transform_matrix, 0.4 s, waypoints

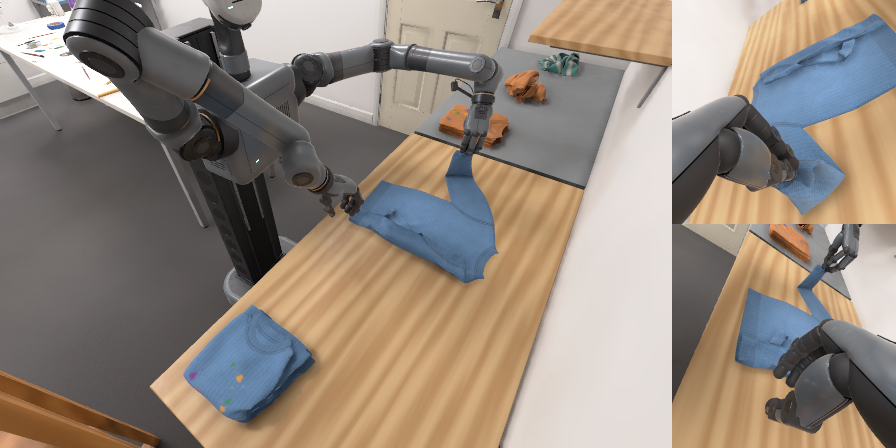R 386 -67 132, -1 -1 -100, 41 91 -1, 23, tips 17 27 123, 25 66 124, 6 67 124, -14 67 121. L 585 376 123, -1 1 -100, -30 95 1, 0, tips 15 -40 124, 23 -46 123, 6 -53 126, -13 -48 121. Camera 719 -584 733, -38 57 -73, 85 53 -3
right matrix: -0.913 0.407 -0.009 0.386 0.407 0.913 -0.011 -0.067 0.004 -0.014 -1.000 0.132; gripper: 0.023; thumb: 0.017 0.027 0.123; index: 0.025 0.066 0.124; middle: 0.006 0.067 0.124; ring: -0.014 0.067 0.121
left matrix: -0.955 -0.298 -0.008 0.585 -0.298 0.955 0.007 0.376 0.006 0.009 -1.000 0.123; gripper: 0.000; thumb: 0.015 -0.040 0.124; index: 0.023 -0.046 0.123; middle: 0.006 -0.053 0.126; ring: -0.013 -0.048 0.121

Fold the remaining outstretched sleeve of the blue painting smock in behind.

right matrix: -0.913 0.407 -0.009 0.385 0.407 0.913 -0.011 -0.067 0.004 -0.014 -1.000 0.132; thumb: 0.017 0.026 0.123; index: 0.025 0.066 0.125; ring: -0.015 0.067 0.121
left matrix: -0.972 -0.236 -0.008 0.600 -0.236 0.972 0.007 0.352 0.007 0.008 -1.000 0.154; thumb: 0.022 -0.081 0.102; index: 0.021 -0.026 0.112; middle: 0.006 -0.038 0.118
